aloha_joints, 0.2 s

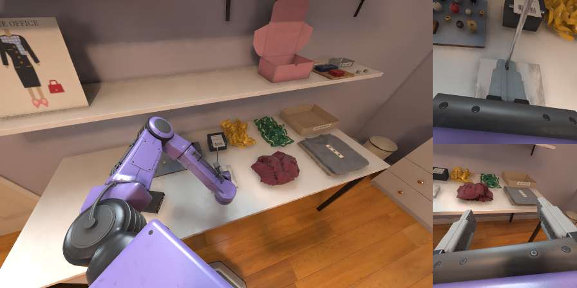R joints 2 10 -103 126 46 140 -120, 317 -460 1159, 84 53 -12, 53 -76 38, 94. L joints 92 40 45 117 -15 118 102, 489 290 907, 63 60 -50, 69 -73 0, 3. Torso joints 828. Head 34 45. Camera 118 45 1547, 59 40 -71, 56 -83 0
[1.608, 0.690, 0.779, 2.042, -0.262, 2.055, 1.785, 0.03, 0.041, 0.168, -1.792, 2.207, 0.799, 2.437, -2.088, 1.00, 0.828, 0.593, 0.785]

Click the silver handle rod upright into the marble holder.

[1.577, 0.634, 0.820, 1.973, -0.228, 2.042, 1.778, 0.00, 0.041, 0.168, -1.792, 2.206, 0.800, 2.438, -2.089, 1.00, 0.828, 0.592, 0.785]
